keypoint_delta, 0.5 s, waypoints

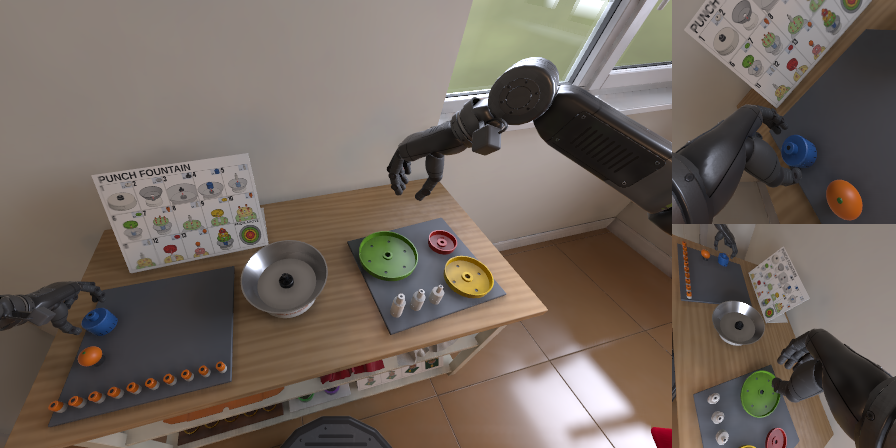R 141 326 401, 0 100 0, -87 0 50, 23, tips 15 28 124, 21 65 125, 4 66 125, -12 66 121, -27 68 109. L -604 626 300, 0 100 0, -1 0 -100, 66, tips 15 -6 124, 24 -87 125, 6 -87 125, -10 -40 66, -21 -39 59. Base. Head 0 46. Camera 1459, 0 72 69, 100 0 0

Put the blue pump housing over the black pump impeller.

R500500500504500498496500502i500500501m500500500r500500500l500500500 L501529499499501518499501484t500494500i499504500m500504500r500500500l499500500 B500500500
